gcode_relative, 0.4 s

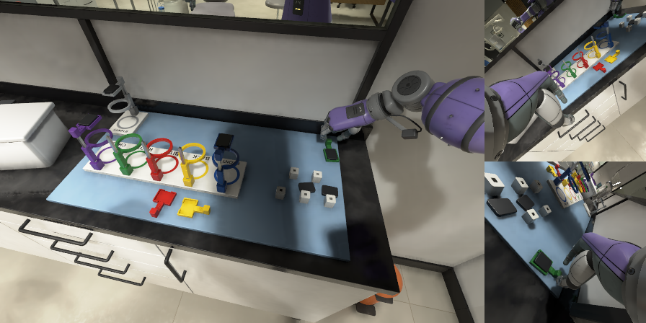R 510 -387 54, 35 -11 -93, 29 96 0, 16, tips 15 25 125, 15 68 125, 6 44 75, -10 40 66. L 350 371 203, 0 0 -100, -83 55 0, 17, tips 15 -25 124, 15 -70 125, 6 -44 74, -10 -40 66. Base. Head -14 49. Camera 104 -18 497, 64 -15 -75, -23 -97 0

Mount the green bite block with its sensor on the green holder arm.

T1 G91 G1 X2.5 Y-0.7 Z-4.1 A0.2 B-0.1 C0.1 S15.8
T1 M100 (thumb) 0.3 1.6 0.4
T2 G91 G1 X0.0 Y0.0 Z0.0 A0.0 B0.0 C0.0 S16.9
